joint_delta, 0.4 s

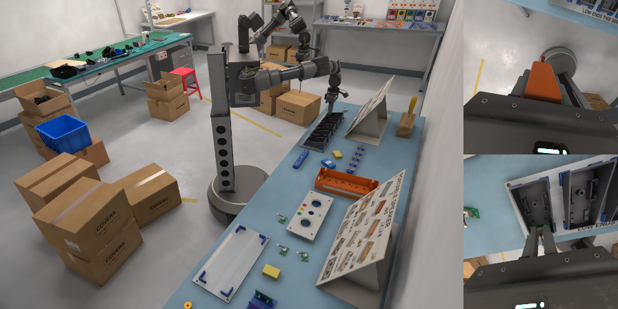R joints 99 -3 -116 67 -69 19 13, 588 -30 58, -1 0 -100, -53 -85 0, 12. L joints 133 19 -106 120 -67 34 160, 418 122 278, 0 -1 -100, -52 -85 1, 42. Torso joints 679. Base. Camera 40 -1719 931, -5 82 -57, 100 2 -6

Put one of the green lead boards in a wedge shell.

R481498491497513479497488 L501500500499500501500490 B500500500
